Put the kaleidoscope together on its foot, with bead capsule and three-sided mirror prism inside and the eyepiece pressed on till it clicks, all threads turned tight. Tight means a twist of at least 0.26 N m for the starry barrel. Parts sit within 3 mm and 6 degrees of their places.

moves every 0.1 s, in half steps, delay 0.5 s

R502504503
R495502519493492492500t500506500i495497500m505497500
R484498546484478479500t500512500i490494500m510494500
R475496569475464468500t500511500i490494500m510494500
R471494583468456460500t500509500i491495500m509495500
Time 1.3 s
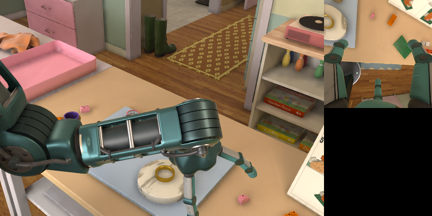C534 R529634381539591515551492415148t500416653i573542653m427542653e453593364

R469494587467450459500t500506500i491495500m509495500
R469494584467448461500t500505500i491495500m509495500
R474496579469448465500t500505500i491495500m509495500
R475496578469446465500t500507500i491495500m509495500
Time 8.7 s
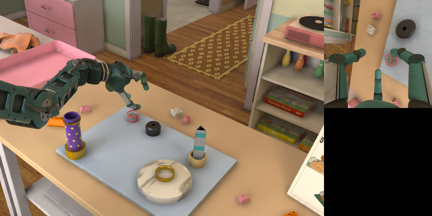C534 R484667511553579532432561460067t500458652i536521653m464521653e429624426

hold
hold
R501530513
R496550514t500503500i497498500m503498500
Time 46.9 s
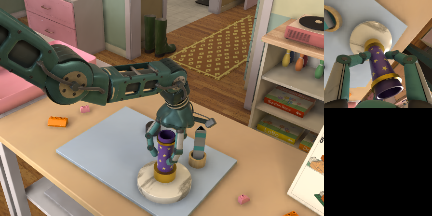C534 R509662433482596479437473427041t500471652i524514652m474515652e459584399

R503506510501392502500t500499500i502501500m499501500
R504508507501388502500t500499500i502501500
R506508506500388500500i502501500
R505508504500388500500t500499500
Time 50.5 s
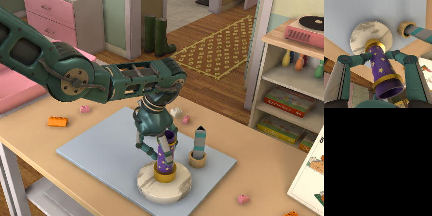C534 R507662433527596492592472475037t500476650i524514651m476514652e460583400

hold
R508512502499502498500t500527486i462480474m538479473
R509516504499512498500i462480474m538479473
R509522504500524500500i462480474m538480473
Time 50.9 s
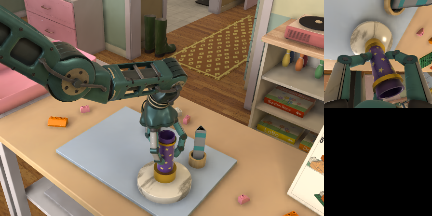C534 R508662434516596477555472422037t500476650i524514651m476514652e460583400

R509528504500530500500i462480474m538480473
R509530504498530501500i462480474m538480473
R509530504497530499500i462480474m538480473
R509530504498532501500i462480474m538480473
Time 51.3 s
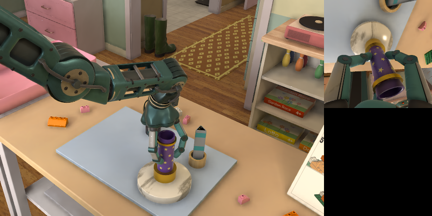C534 R508663434515596476552472419037t500476650i524514651m476514652e460583400

R508530502498532501500t500527485i463479475m537479474
R508532502498532501500
R508532502498532501500
R508532502498528501500
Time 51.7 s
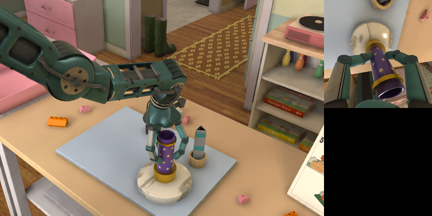C534 R508663434510596475535473411037t500476650i524514651m476514651e461582400

R508532502497518502500
hold
hold
R505530502497504499500
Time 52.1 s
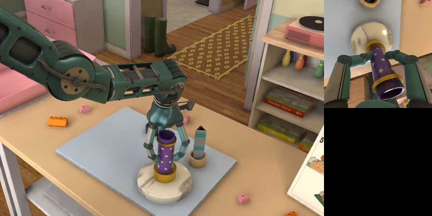C534 R508663434504596473513473405036t500476650i524514651m476514651e461582400

R505532502498516501500
R508532502498530501500
R508532502498538501500
R507532501498536501500
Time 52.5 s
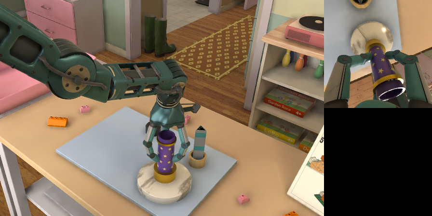C534 R508663434500596473500473404036t500476650i524514651m476514651e462581401

R507532501498524501500
hold
R506530499
hold
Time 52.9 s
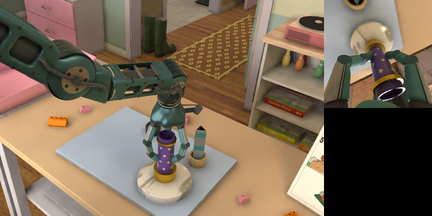C534 R508663434497596473490473404036t500476650i524514651m476514651e461582400

R511512507500500500500t500519491i469482484m530483483
R509512508t500507497i488493496m511494496
R508514507t500499500i499500500m499500500
Rt500498500i501500500
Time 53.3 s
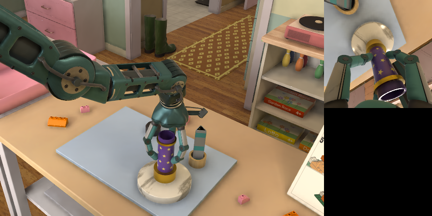C534 R508663435493596474475473407036t500478649i526515651m476514651e461582400

R505510504502504499500t500498500m500500499
R504488502510502497500t500498500i501501500m499500499
R503462498519500496500t500493501i504502500m495503500
R502434495527500494500t500487502i509505500m490506500
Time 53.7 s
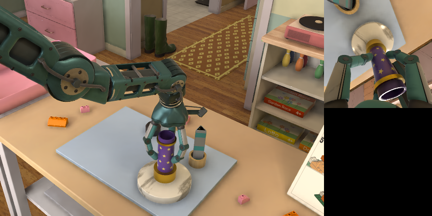C534 R508663435494596474477473407037t500478649i526515651m475514652e460583400

R500418491533500493500t500487503m492505501
R500412491536500491500t500490502i504503501
R501418493531496489500t500501501i498499500m502499500
R502440499514486480500t500509500i491495500m509495500
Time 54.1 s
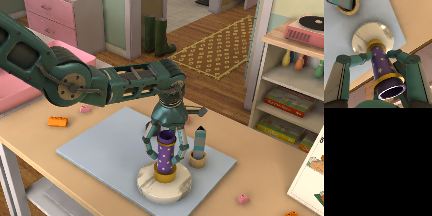C534 R508660435495598479475478406043t500475649i529517652m473515652e456588395

R500462504496476468500t500511500i490494500m510494500
R499472507483466457500t500511500i490494500m510494500
R500474509477460451500t500504500i492495500m504498500
R503474510476458449500t500504500i496498500m504498500
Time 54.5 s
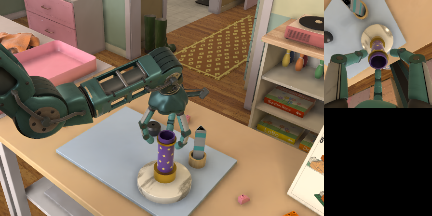C534 R508642433501600504474504403065t500461652i536521652m465520652e447596384

R505476509476456449500t500501500i499500500m501499500
R508480509474456450500t500507498i493496497m509495497
R509480511475456452500t500501500i499499500m502499500
R512482514473456453500t500504499i494497498m506497498
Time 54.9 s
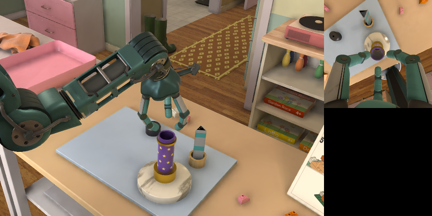C534 R508632433526596502496504400040t500473652i526515652m475514652e440599383

R513484515472456451500t500497501i502501501m498501501
R517486518471456452500i501501501m498501501
R519490517470456455500
R522492518470454455500
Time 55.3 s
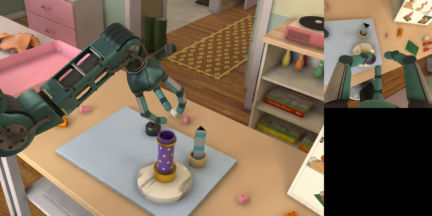C534 R509626434557582500522485404034t500476652i522513652m478513652e435600382

R522496518468454456500
R523498519466454457500
R523500521466454457500
R525500520466454457500
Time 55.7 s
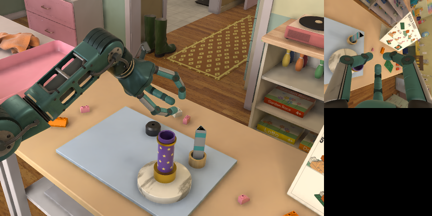C534 R513620437583555510542451424031t500476652i520512652m480512652e429602378

R525502520465454458500
R525504520465454458500
R525506520463454459500
R527506519461456460500
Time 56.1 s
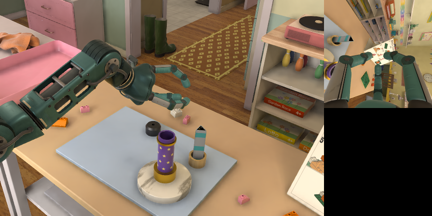C534 R518618441590531531542422455032t500475652i521512652m479512652e427603376

R528508521461456460500
R526512522462454462500
R525514520460454463500
R524518518459456464500
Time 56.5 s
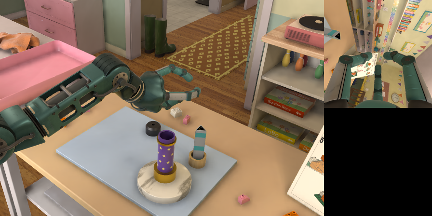C534 R522617445582514555524403489032t500475652i521512652m479512652e430602376

R523522517458456462500
R521526516458456462500
R520526514457456465500
R516528512457456465500
